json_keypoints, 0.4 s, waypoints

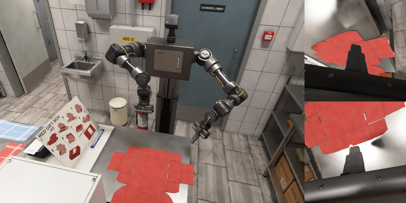R 588 -64 1104, 37 12 -92, -10 -98 -17, 0. L 570 257 1004, 26 -42 -87, 71 69 -13, 0. Base. Camera 1517 159 1930, -81 -16 -57, -21 98 4
{"right": {"points": [544.4, -78.6, 1215.0, 589.5, -54.2, 1106.0, 587.4, -73.8, 1102.6]}, "left": {"points": [539.6, 307.8, 1108.0, 577.6, 263.9, 1002.5, 563.4, 250.1, 1005.0]}, "base": [0.0, 0.0, 0.000]}

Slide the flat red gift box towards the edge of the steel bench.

{"right": {"points": [586.1, -107.3, 1135.7, 652.3, -85.9, 1037.4, 640.4, -99.2, 1028.5]}, "left": {"points": [601.4, 240.6, 1068.4, 665.2, 223.1, 967.7, 647.7, 213.2, 960.6]}, "base": [0.0, 0.0, 0.001]}
